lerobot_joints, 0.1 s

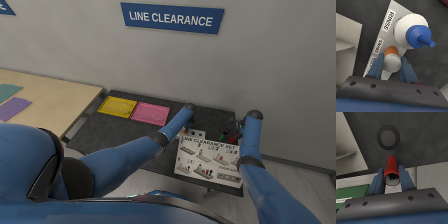R joints 14 35 58 0 -92 76, 620 -354 970, 0 0 -100, 100 -1 0, 35. L joints -22 39 46 0 -84 -53, 609 4 945, 0 0 -100, 97 26 0, 40. Torso joints 830. Base. Camera 104 18 1750, 60 15 -78, 24 -97 0
{"right_j1.pos": 14.4, "right_j2.pos": 34.8, "right_j3.pos": 57.6, "right_j4.pos": 0.0, "right_j5.pos": -92.3, "right_j6.pos": 75.9, "right_grip.pos": 37, "left_j1.pos": -21.8, "left_j2.pos": 39.0, "left_j3.pos": 45.6, "left_j4.pos": 0.0, "left_j5.pos": -84.4, "left_j6.pos": -53.3, "left_grip.pos": 43, "t1.pos": 830.1, "forward.pos": 0.0, "left.pos": 0.0, "turn_left.pos": 0.0}

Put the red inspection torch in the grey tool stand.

{"right_j1.pos": 14.4, "right_j2.pos": 34.8, "right_j3.pos": 57.7, "right_j4.pos": 0.0, "right_j5.pos": -92.4, "right_j6.pos": 75.9, "right_grip.pos": 32, "left_j1.pos": -21.8, "left_j2.pos": 39.4, "left_j3.pos": 43.7, "left_j4.pos": 0.0, "left_j5.pos": -83.0, "left_j6.pos": -53.3, "left_grip.pos": 40, "t1.pos": 830.2, "forward.pos": 0.0, "left.pos": 0.0, "turn_left.pos": 0.0}
